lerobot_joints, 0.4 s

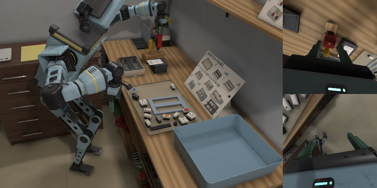R joints 128 72 -89 124 -81 97 -127, 401 -335 193, 0 0 -100, 0 -100 0, 110. L joints 140 70 -100 69 92 -103 40, 494 594 249, 0 1 -100, 67 -75 -1, 56. Torso joints 403. Base. Camera 734 -1342 1027, -15 79 -59, 98 21 4
{"right_j1.pos": 127.5, "right_j2.pos": 72.0, "right_j3.pos": -89.2, "right_j4.pos": 124.1, "right_j5.pos": -80.9, "right_j6.pos": 97.1, "right_j7.pos": -127.2, "right_grip.pos": 100, "left_j1.pos": 139.6, "left_j2.pos": 70.2, "left_j3.pos": -99.7, "left_j4.pos": 69.2, "left_j5.pos": 92.3, "left_j6.pos": -103.4, "left_j7.pos": 40.2, "left_grip.pos": 51, "t1.pos": 402.9, "forward.pos": 0.0, "left.pos": 0.0, "turn_left.pos": 0.0}

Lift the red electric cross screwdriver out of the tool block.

{"right_j1.pos": 127.2, "right_j2.pos": 72.0, "right_j3.pos": -89.4, "right_j4.pos": 124.1, "right_j5.pos": -81.1, "right_j6.pos": 96.8, "right_j7.pos": -127.3, "right_grip.pos": 100, "left_j1.pos": 134.2, "left_j2.pos": 72.7, "left_j3.pos": -102.5, "left_j4.pos": 73.1, "left_j5.pos": 93.1, "left_j6.pos": -95.4, "left_j7.pos": 41.6, "left_grip.pos": 51, "t1.pos": 404.5, "forward.pos": 0.0, "left.pos": -0.1, "turn_left.pos": 0.0}
